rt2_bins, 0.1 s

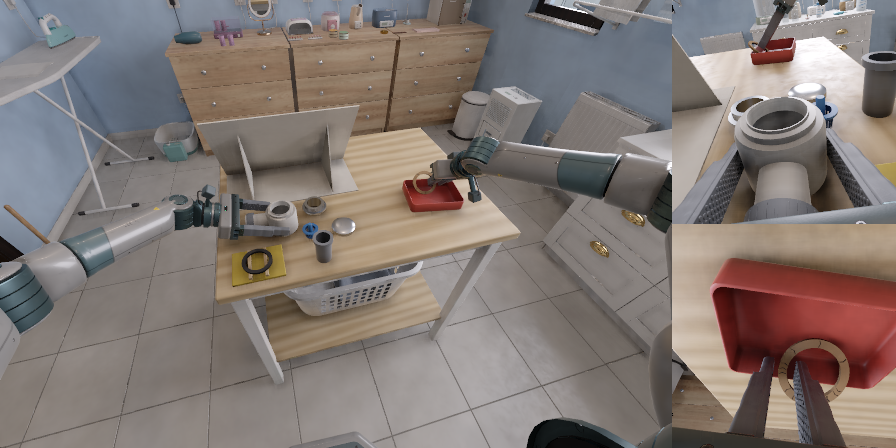R 789 -461 39, 64 -7 -77, 10 99 0, 22. L 716 29 29, 6 -94 -34, -100 -7 0, 83. Camera 135 -16 597, 68 -13 -72, -18 -98 0

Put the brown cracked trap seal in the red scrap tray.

0 128 128 128 128 128 128 255 128 128 128 128 128 128 109
